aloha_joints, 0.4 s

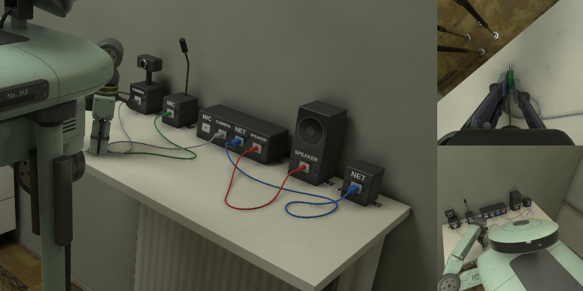R joints -93 110 57 138 52 100 -6, 462 80 19, -5 6 -100, 73 69 0, 10. Torso joints 613. Base. Camera -524 -810 592, 81 44 -38, 52 -85 11
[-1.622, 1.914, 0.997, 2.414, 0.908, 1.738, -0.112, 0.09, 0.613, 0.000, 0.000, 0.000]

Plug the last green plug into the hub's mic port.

[-1.617, 1.946, 0.790, 2.425, 0.770, 1.776, -0.122, 0.00, 0.613, 0.000, 0.000, 0.000]
